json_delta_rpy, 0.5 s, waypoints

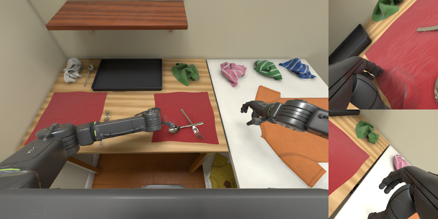R 408 -341 1001, 0 0 -100, 100 0 0, 45, tips 13 10 105, 20 68 105, 5 68 105, -8 34 55, -18 33 50. L 469 33 861, 1 0 -100, -100 1 -1, 81, tips 13 11 103, 18 -89 104, 4 -91 105, -10 -90 102, -24 -88 86. Base. Head 0 57. Camera 122 -2 1504, 54 0 -84, 0 -100 0

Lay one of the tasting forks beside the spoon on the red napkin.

{"right": {"position": {"x": 0.4, "y": 0.0, "z": -0.1}, "rotation": {"roll": -0.1, "pitch": 0.0, "yaw": 0.0}, "thumb": {"thumb_x": 0.1, "thumb_y": -0.2, "thumb_z": 0.0}, "middle": {"middle_x": 0.0, "middle_y": -0.1, "middle_z": 0.0}, "ring": {"ring_x": 0.0, "ring_y": -0.3, "ring_z": -0.3}, "little": {"little_x": 0.5, "little_y": -0.1, "little_z": -0.2}}, "left": {"position": {"x": 0.0, "y": 41.3, "z": -1.8}, "rotation": {"roll": 0.1, "pitch": 0.4, "yaw": 0.1}, "thumb": {"thumb_x": -0.2, "thumb_y": 0.0, "thumb_z": 0.6}, "index": {"index_x": 0.1, "index_y": -0.6, "index_z": 0.1}, "middle": {"middle_x": -1.1, "middle_y": 3.1, "middle_z": 1.3}, "ring": {"ring_x": 0.1, "ring_y": 0.4, "ring_z": 0.0}, "little": {"little_x": 0.1, "little_y": 0.2, "little_z": -0.2}}, "base": {"forward": -0.1, "left": 0.0, "turn_left": 0.0}}
